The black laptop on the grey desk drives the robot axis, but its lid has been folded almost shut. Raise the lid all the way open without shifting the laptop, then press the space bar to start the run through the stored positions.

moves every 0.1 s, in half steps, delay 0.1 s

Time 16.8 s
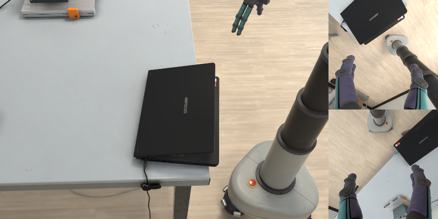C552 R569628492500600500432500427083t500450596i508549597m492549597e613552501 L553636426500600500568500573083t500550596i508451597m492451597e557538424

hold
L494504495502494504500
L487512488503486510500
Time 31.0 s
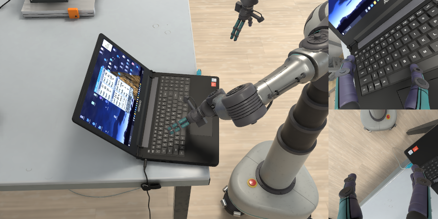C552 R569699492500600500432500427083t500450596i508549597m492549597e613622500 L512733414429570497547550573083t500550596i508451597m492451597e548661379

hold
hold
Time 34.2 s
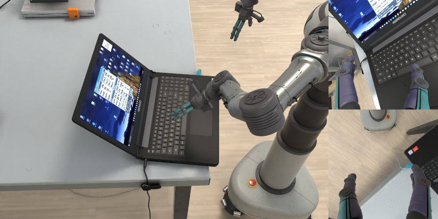C552 R569699492500600500432500427083t500450596i508549597m492549597e613622501 L515708414429570497547550573083t500550596i508451597m492451597e559653365

L525440497
L514466498
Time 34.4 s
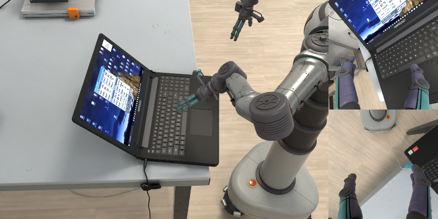C552 R569699492500600500432500427083t500450596i508549597m492549597e613622501 L518701413429570498547550573083t500550596i508451597m492451597e563653363

L504488500
hold
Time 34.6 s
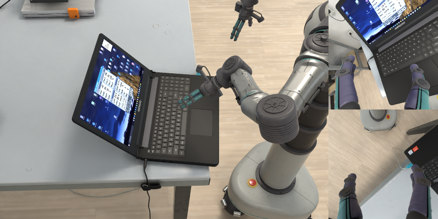C552 R569699492500600500432500427083t500450596i508549597m492549597e613622500 L519698413429570497547550573083t500550596i508451597m492451597e563652362

L500500500
hold
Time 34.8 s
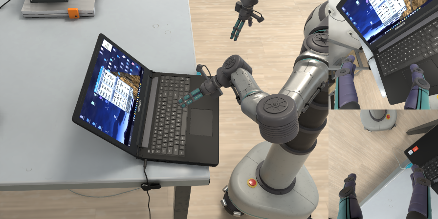C552 R569699492500600500432500427083t500450596i508549597m492549597e613622500 L519698413429570497547550573083t500550596i508451597m492451597e563652362

hold
hold
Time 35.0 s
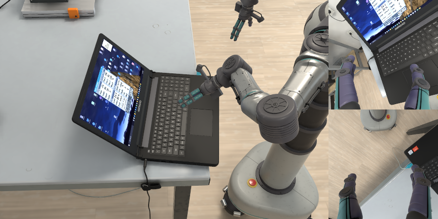C552 R569699492500600500432500427083t500450596i508549597m492549597e613622500 L519698413429570497547550573083t500550596i508451597m492451597e563652362

hold
hold
